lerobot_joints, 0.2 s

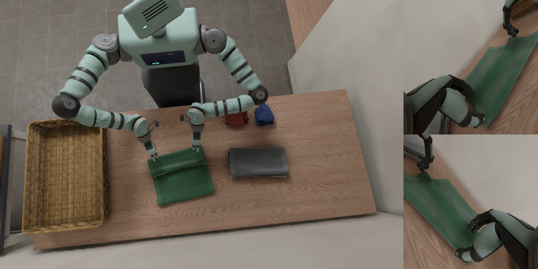R joints 112 51 -124 121 37 -61 137, 512 -106 70, 20 5 -98, 95 23 20, 44, tips 12 11 104, 18 68 105, 3 68 105. L joints 67 52 -71 125 50 -98 117, 490 100 68, 21 -2 -98, -97 8 -21, 44, tips 13 -11 104, 18 -67 105, 3 -68 105. Torso joints 214. Base. Camera 659 128 1186, -20 1 -98, 10 99 -1
{"right_j1.pos": 111.5, "right_j2.pos": 50.9, "right_j3.pos": -123.6, "right_j4.pos": 121.0, "right_j5.pos": 36.6, "right_j6.pos": -61.2, "right_j7.pos": 137.3, "right_grip.pos": 55, "right_thumb_x.pos": 12.5, "right_thumb_y.pos": 11.0, "right_thumb_z.pos": 104.2, "right_index_x.pos": 18.0, "right_index_y.pos": 67.5, "right_index_z.pos": 105.2, "right_middle_x.pos": 3.2, "right_middle_y.pos": 67.9, "right_middle_z.pos": 105.3, "left_j1.pos": 66.6, "left_j2.pos": 51.7, "left_j3.pos": -71.3, "left_j4.pos": 125.3, "left_j5.pos": 49.7, "left_j6.pos": -98.1, "left_j7.pos": 116.9, "left_grip.pos": 55, "left_thumb_x.pos": 12.7, "left_thumb_y.pos": -11.0, "left_thumb_z.pos": 104.4, "left_index_x.pos": 18.0, "left_index_y.pos": -67.3, "left_index_z.pos": 105.2, "left_middle_x.pos": 3.2, "left_middle_y.pos": -67.9, "left_middle_z.pos": 105.2, "t1.pos": 213.6, "forward.pos": 0.0, "left.pos": 0.0, "turn_left.pos": 0.0}

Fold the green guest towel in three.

{"right_j1.pos": 110.5, "right_j2.pos": 51.5, "right_j3.pos": -124.3, "right_j4.pos": 118.0, "right_j5.pos": 34.1, "right_j6.pos": -55.3, "right_j7.pos": 133.6, "right_grip.pos": 56, "right_thumb_x.pos": 12.5, "right_thumb_y.pos": 10.6, "right_thumb_z.pos": 104.2, "right_index_x.pos": 17.9, "right_index_y.pos": 68.4, "right_index_z.pos": 105.2, "right_middle_x.pos": 3.2, "right_middle_y.pos": 68.7, "right_middle_z.pos": 105.3, "left_j1.pos": 66.7, "left_j2.pos": 48.4, "left_j3.pos": -71.5, "left_j4.pos": 122.7, "left_j5.pos": 50.9, "left_j6.pos": -100.8, "left_j7.pos": 118.9, "left_grip.pos": 57, "left_thumb_x.pos": 12.7, "left_thumb_y.pos": -10.6, "left_thumb_z.pos": 104.4, "left_index_x.pos": 18.0, "left_index_y.pos": -67.9, "left_index_z.pos": 105.2, "left_middle_x.pos": 3.2, "left_middle_y.pos": -68.3, "left_middle_z.pos": 105.2, "t1.pos": 213.6, "forward.pos": 0.0, "left.pos": -0.2, "turn_left.pos": 0.0}
